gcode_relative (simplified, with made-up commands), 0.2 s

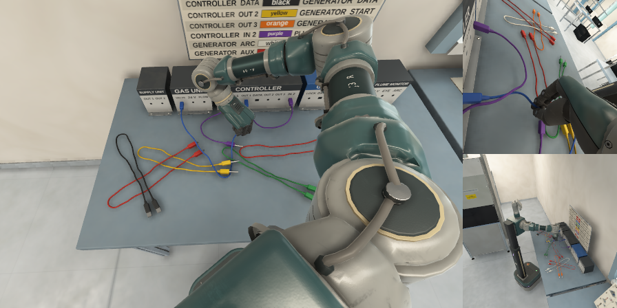R 427 -333 851, 1 0 -100, -93 -37 -1, 0, tips 14 41 124, 24 48 125, 6 48 126, -10 41 61, -21 39 56. Base. Head -37 60. Camera 106 -45 1442, 39 -30 -87, -61 -79 0

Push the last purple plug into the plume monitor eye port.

G91 G1 X-14.4 Y-11.9 Z-1.7 A0.1 B-0.1 C5.4 S0.3
M100 (ring) 0.1 -0.1 -2.5
